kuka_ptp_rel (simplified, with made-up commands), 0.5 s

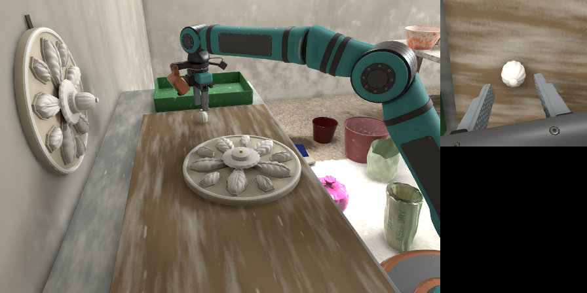R joints 35 31 61 0 88 -63, 799 -510 77, 0 0 -100, -47 88 0, 55. Camera 700 495 488, 3 -86 -50, -100 -2 -4

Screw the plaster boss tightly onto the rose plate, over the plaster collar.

PTP_REL {A1 -0.01, A2 -0.15, A3 3.62, A4 0.00, A5 -3.49, A6 0.02}
